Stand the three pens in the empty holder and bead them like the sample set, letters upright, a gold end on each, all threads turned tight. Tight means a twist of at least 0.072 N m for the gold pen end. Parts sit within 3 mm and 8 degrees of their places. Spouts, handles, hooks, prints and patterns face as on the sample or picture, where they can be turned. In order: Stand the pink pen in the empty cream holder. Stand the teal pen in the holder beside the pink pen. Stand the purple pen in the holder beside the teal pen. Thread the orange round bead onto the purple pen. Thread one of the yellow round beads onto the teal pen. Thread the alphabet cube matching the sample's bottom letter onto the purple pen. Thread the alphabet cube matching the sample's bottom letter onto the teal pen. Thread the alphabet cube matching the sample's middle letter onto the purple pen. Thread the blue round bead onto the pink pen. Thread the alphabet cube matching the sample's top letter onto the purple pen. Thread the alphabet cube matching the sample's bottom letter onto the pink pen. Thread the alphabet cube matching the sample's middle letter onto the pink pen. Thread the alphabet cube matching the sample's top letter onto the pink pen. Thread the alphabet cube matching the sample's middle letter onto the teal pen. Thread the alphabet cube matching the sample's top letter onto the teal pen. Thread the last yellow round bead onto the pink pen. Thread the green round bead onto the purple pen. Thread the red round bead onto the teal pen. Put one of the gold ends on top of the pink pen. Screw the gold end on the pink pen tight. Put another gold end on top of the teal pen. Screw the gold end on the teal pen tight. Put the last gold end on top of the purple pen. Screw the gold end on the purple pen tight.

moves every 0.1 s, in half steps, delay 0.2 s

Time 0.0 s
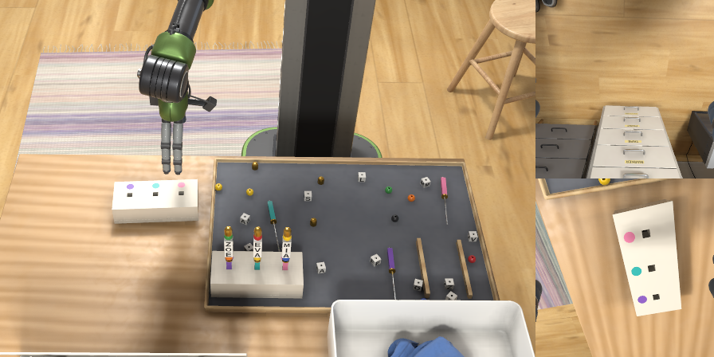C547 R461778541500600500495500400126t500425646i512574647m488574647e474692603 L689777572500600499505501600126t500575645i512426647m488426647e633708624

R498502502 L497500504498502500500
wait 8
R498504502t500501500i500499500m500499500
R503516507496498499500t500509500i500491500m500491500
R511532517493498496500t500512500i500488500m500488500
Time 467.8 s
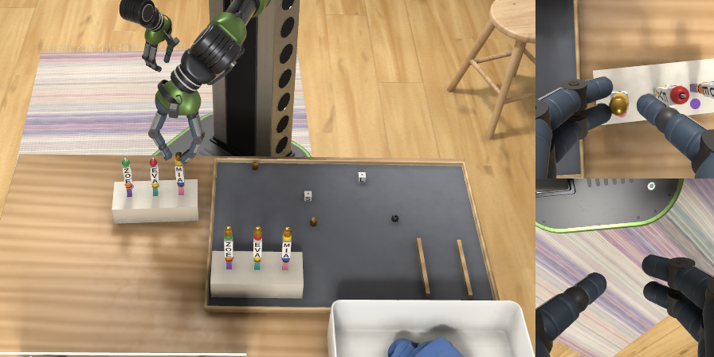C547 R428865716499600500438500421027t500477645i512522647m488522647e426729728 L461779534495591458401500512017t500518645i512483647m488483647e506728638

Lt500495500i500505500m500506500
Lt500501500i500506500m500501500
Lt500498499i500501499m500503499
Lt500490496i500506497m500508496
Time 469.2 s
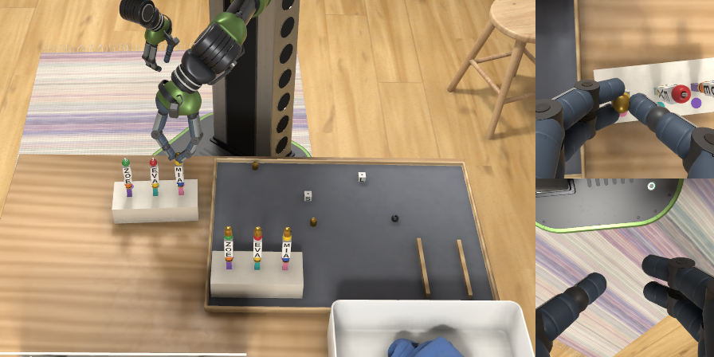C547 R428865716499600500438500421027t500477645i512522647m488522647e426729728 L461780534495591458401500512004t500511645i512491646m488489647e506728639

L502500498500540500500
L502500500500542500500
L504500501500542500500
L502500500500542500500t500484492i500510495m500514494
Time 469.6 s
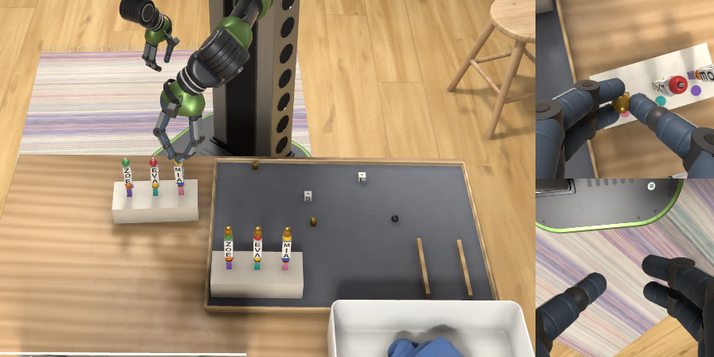C547 R428865716499600500438500421027t500477645i512522647m488522647e426729728 L461779534486591460405500532004t500511645i512492646m488489647e506728635

L502500500500540500500t500483491i500511495m500515493
L502500500500540500500t500481490i500512495m500516493
L502500500500542500500t500480490m500517493
L502500498500542500500i500513494
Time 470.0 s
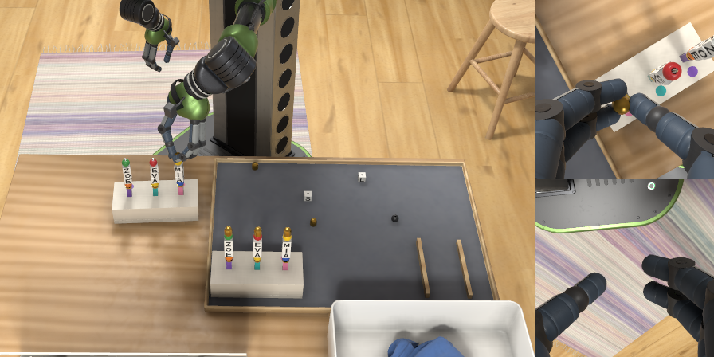C547 R428865716499600500438500421027t500477645i512522647m488522647e426729728 L461779534477591464417501556002t500511645i512493645m488490646e505727629

L502500498500542500500
L502500498500542500500
L502502498500542500500
L502502498502542500500
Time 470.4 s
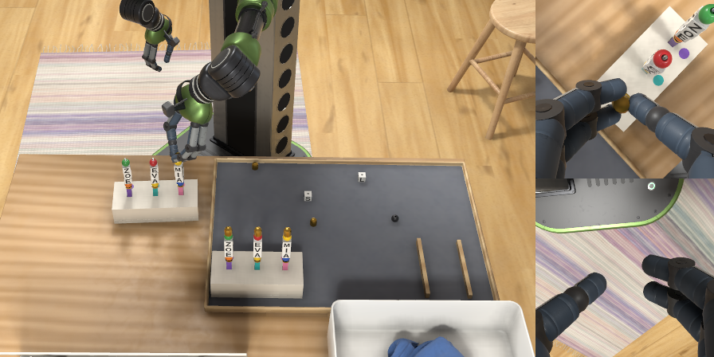C547 R428865716499600500438500421027t500477645i512522647m488522647e426729728 L462779534469591472434501575002t500511645i512493646m488491646e505725622

L500502500500540500500
L500502500500528502500t500480490i500514493m500513495
hold
Lt500481490i500516492
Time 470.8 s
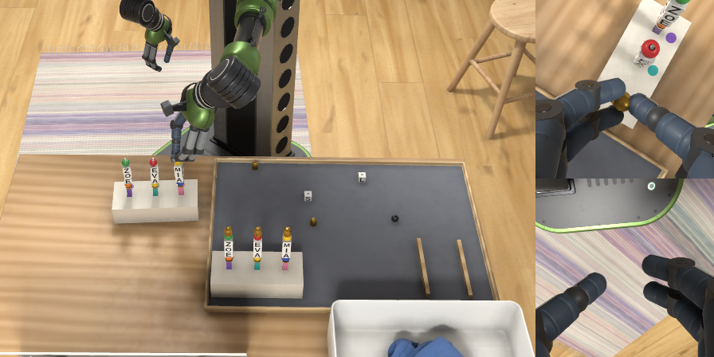C547 R428865716499600500438500421027t500477645i512522647m488522647e426729728 L462779534462591481455500589001t500511645i512492646m488493646e504722614

hold
hold
Lt500490495i500509496m500506497
Lt500501500i500501500m500501500
L498504502500500500500t500502500i500499500m500498500
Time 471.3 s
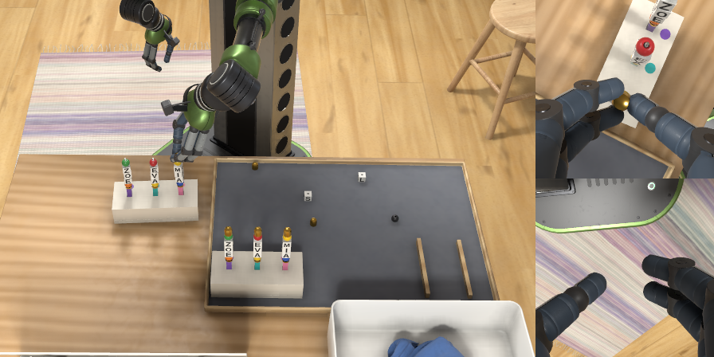C547 R428865716499600500438500421027t500477645i512522647m488522647e426729728 L462779534461590483461500592001t500510645i512491647m488493646e504721613

Lt500503500i500498500m500497500
L500502502t500503500i500497499m500495500
Lt500506500i500493499m500490501
Lt500507500i500493499m500489501
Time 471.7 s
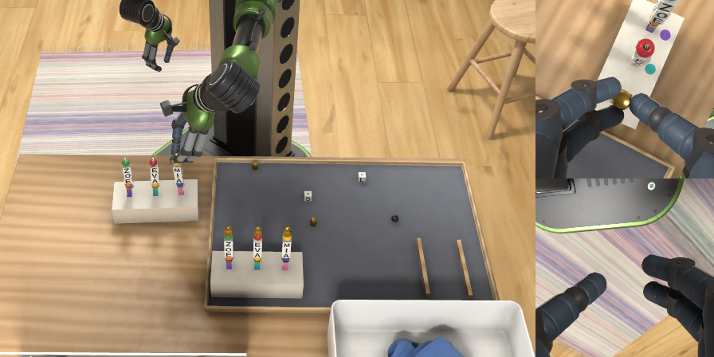C547 R428865716499600500438500421027t500477645i512522647m488522647e426729728 L462779534461590483461500592005t500513645i512488647m488492645e504721612

Lt500504501i500495500m500493501
Li500498500
hold
hold
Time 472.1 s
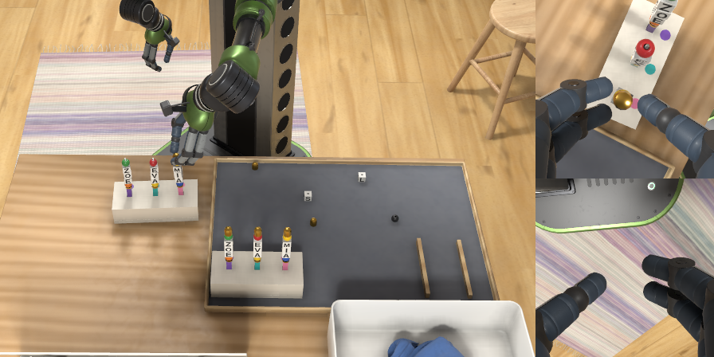C547 R428865716499600500438500421027t500477645i512522647m488522647e426729728 L462779534461590483461500592020t500519645i512482646m488482646e504721612

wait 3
Lt500499500i500501500m500501500
hold
L500500502500492500500
L499500504500478500500
L499502504500466500500
L499502504500458500500
L497500504500456500500
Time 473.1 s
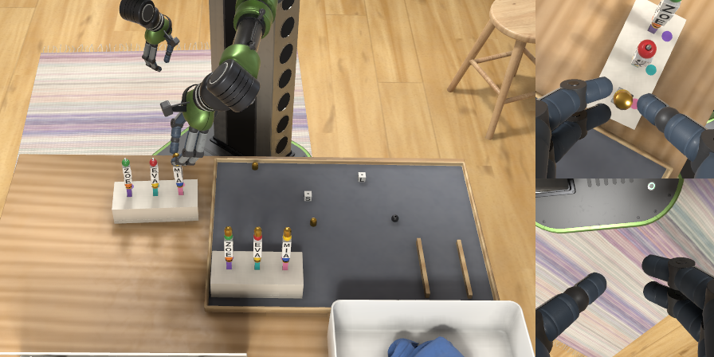C547 R428865716499600500438500421027t500477645i512522647m488522647e426729728 L462779534462591481456500590019t500518646i512482646m488482647e504722614

L497500504500456500500
L497500504498458500500
L497502505498458500500
L497502504500458500500
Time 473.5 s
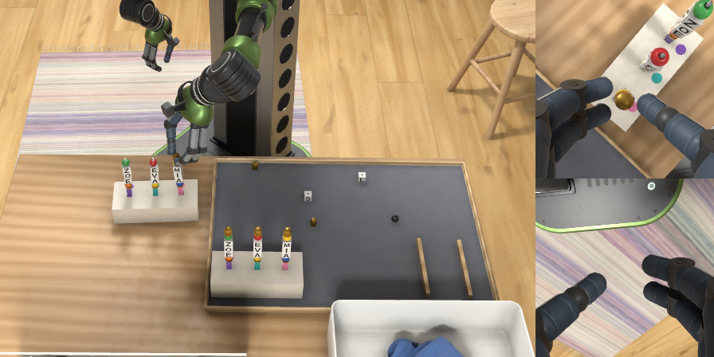C547 R428865716499600500438500421027t500477645i512522647m488522647e426729728 L462779534468591472434500575019t500518646i512482646m488483647e505725622

L497502504500458500500
L500502502500458502500
L499500504498458502500
L498500502498456500500
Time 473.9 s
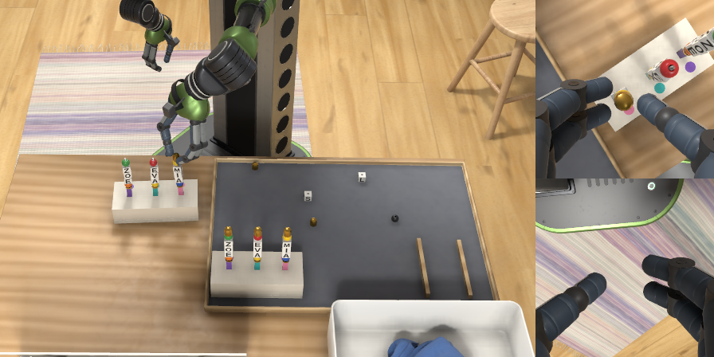C547 R428865716499600500438500421027t500477645i512522647m488522647e426729728 L461779534477591465416500555019t500518646i512482646m488483647e505727629

L498502502498456500500
L498500502500458500500
L499502504500458500500
L498500502500458500500
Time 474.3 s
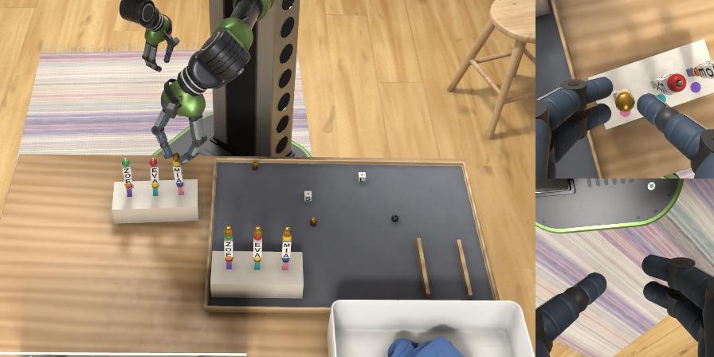C547 R428865716499600500438500421027t500477645i512522647m488522647e426729728 L461779534488591460405500530019t500518646i512482646m488483647e506728635

L498502502498458500500
L498502502498466500500
L500500502498480500500
hold
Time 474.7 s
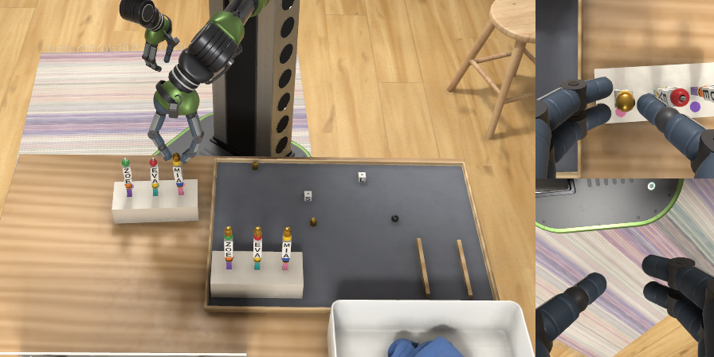C547 R428865716499600500438500421027t500477645i512522647m488522647e426729728 L461779534499591458400501504019t500518646i512482646m488483647e506728639

L502502500500498500500
hold
hold
L498500502500500502500
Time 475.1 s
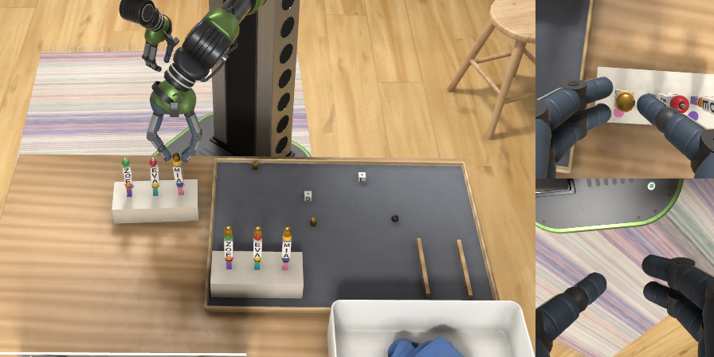C547 R428865716499600500438500421027t500477645i512522647m488522647e426729728 L461779534503591458400501495019t500518646i512482646m488483647e506729640

L494500499t500495500i500503500m500504500
Lt500494500i500504500m500505500
Lt500494500i500504500m500505500
Lt500494500i500504500m500505500
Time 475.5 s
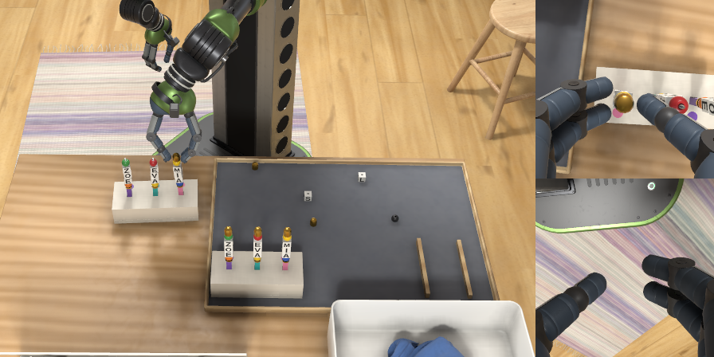C547 R428865716499600500438500421027t500477645i512522647m488522647e426729728 L460779534502591458400500495017t500518646i512483646m488483647e506729640

Lt500499500i500504501m500501500
Li500504500
Lt500500499i500505500m500500499
Li500506499
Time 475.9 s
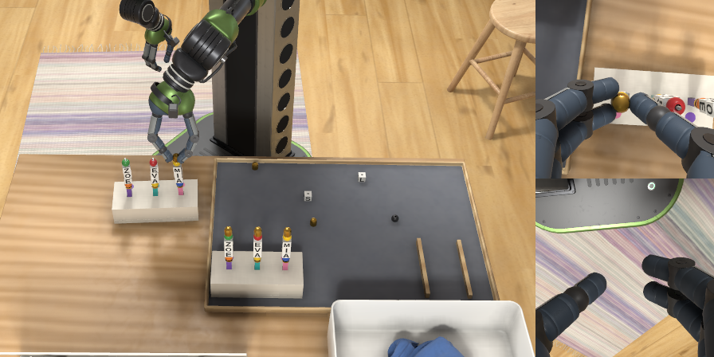C547 R428865716499600500438500421027t500477645i512522647m488522647e426729728 L460779534502591458400500495008t500512646i512487647m488486647e505729640

Lt500494498i500503499m500504499
Lt500486494i500508496m500511496
Lt500479490i500513494m500516494
Li500513493
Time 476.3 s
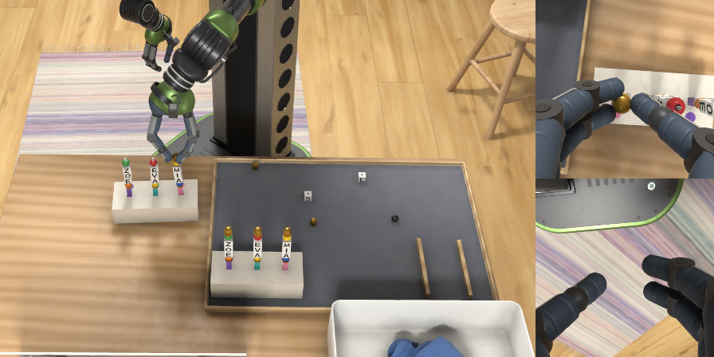C547 R428865716499600500438500421027t500477645i512522647m488522647e426729728 L460779534502591458400500495007t500513646i512491647m488486646e505729640

Lt500486493i500511495m500512495
hold
hold
hold
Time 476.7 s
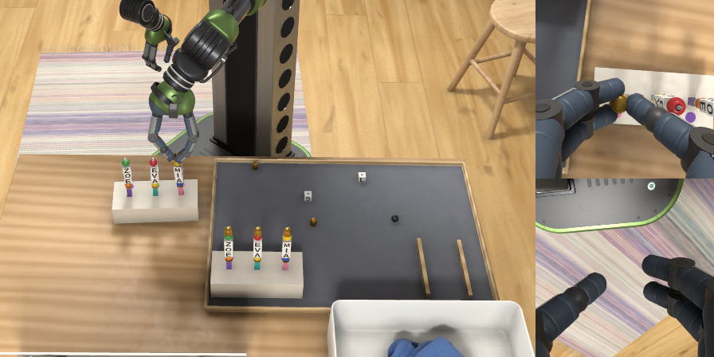C547 R428865716499600500438500421027t500477645i512522647m488522647e426729728 L460779534502591458400500495002t500509644i512491646m488488646e505729640

L500500502500502500500
L504500503500514500500
L505500503500530500500
L507500504500540502500
L508500502500544502500
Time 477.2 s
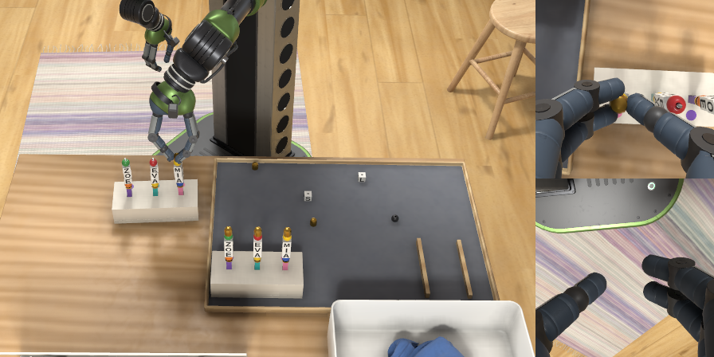C547 R428865716499600500438500421027t500477645i512522647m488522647e426729728 L460779534500591458400500499002t500509644i512491646m488488646e505729639

L508500502500544502500t500485493i500512494m500512495
L506500501498544500500t500483491i500513493m500514494
L504500501498542500500t500481490i500515493m500515494
L504500499500542500500t500480489m500516493
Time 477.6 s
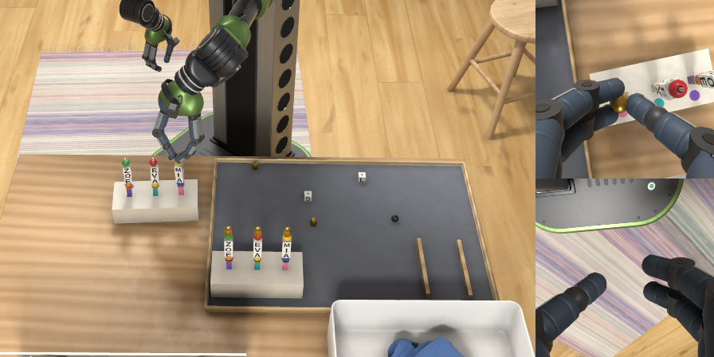C547 R428865716499600500438500421027t500477645i512522647m488522647e426729728 L461779534488591460403499526002t500509645i512491646m488488646e506728637

L504500501500544500500
L504500499500544500500i500512494
L504500501500544500500
L504500499500544500500
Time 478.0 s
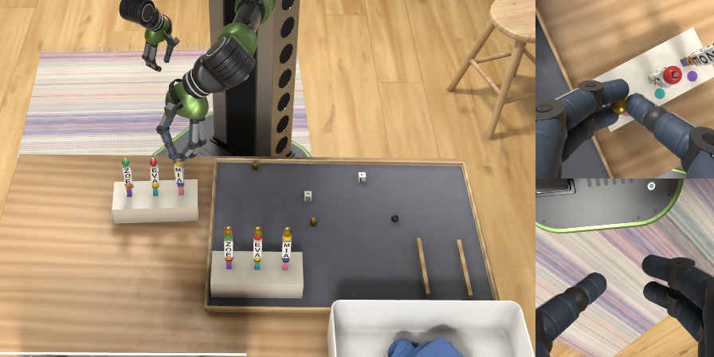C547 R428865716499600500438500421027t500477645i512522647m488522647e426729728 L461779534478591464414500551000t500509644i512494645m488489645e505727631

L504500499500544500500
L504502499500544500500
L502502498500542500500
L502500498500542500500
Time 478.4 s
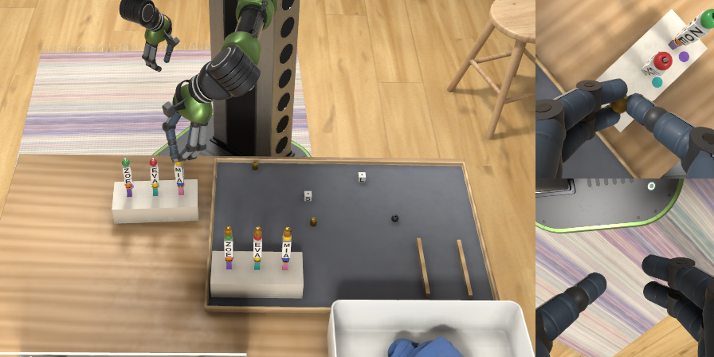C547 R428865716499600500438500421027t500477645i512522647m488522647e426729728 L461779535469591471431499572000t500509644i512493645m488490645e505725624

L502502498500544500500
L502500498500542500500
L502500500500528500500
L502500502500514500500
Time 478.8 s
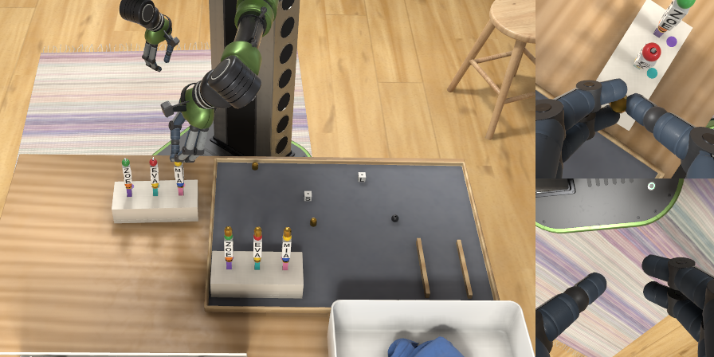C547 R428865716499600500438500421027t500477645i512522647m488522647e426729728 L462779534462590480452499588000t500508644i512493645m488490645e504723616

Lt500483491i500510495m500513495
Lt500487494i500507497m500510497
Lt500491496i500504498m500507498
Lt500493497i500503499m500505498
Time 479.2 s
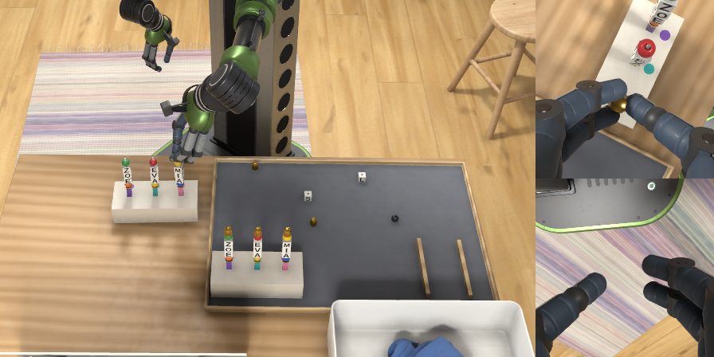C547 R428865716499600500438500421027t500477645i512522647m488522647e426729728 L462779534461591484461499592000t500508644i512493646m488489645e504721612

hold
Li500504498m500506498
Lt500494498m500505499
Lt500498499i500501499m500502499
Lt500501500i500499500m500499500
Lt500502500i500498500m500498500
Lt500503500i500496500m500497500
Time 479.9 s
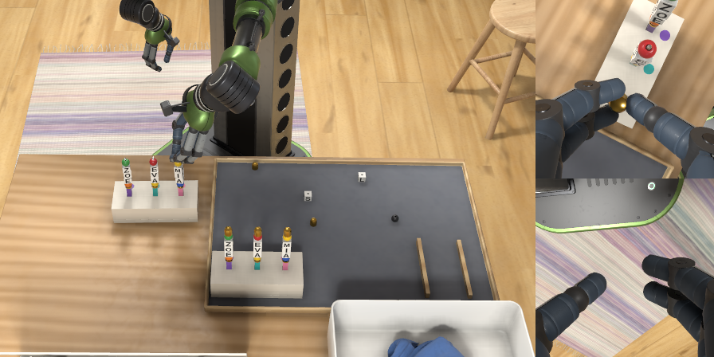C547 R428865716499600500438500421027t500477645i512522647m488522647e426729728 L462779534461591484461499592002t500509644i512491646m488488646e504721612

Lt500504500i500495500m500496500
Lt500507500i500491500m500493500
Lt500506501i500491501m500493501
Lt500505501i500492500m500493501
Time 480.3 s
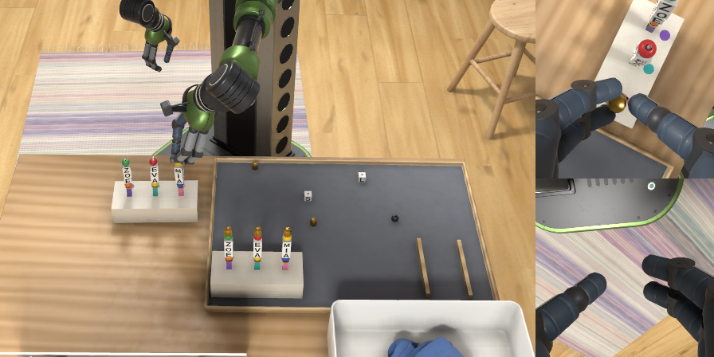C547 R428865716499600500438500421027t500477645i512522647m488522647e426729728 L462779534461591484461499592008t500512644i512489646m488485646e504721612

hold
Li500501500m500502500
hold
Lm500504500
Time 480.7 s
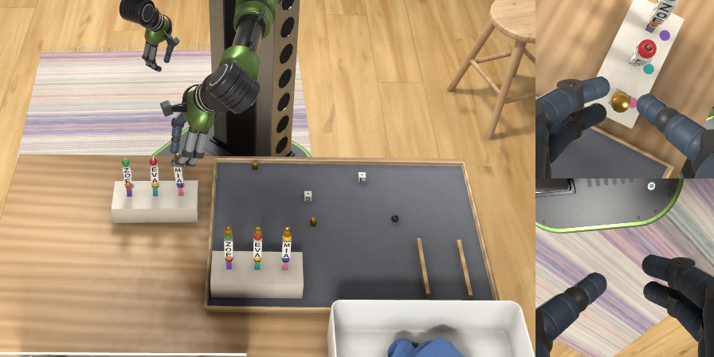C547 R428865716499600500438500421027t500477645i512522647m488522647e426729728 L462779534461590484461499592023t500518645i512479646m488478646e504721612

hold
hold
L500500502500494498500
L500500502503488496500
L498498502508478493500
